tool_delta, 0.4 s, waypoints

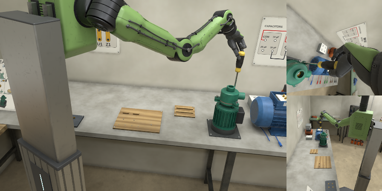R 476 382 1173, 41 85 -34, 52 10 85, 34, tips 15 22 125, 24 71 126, 6 72 126, -10 40 66. Base. Camera 767, 1 46 89, 100 -2 0

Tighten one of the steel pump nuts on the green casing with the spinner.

R500499501494486490501t500499500i500499500m500500500r500500499 B500500500
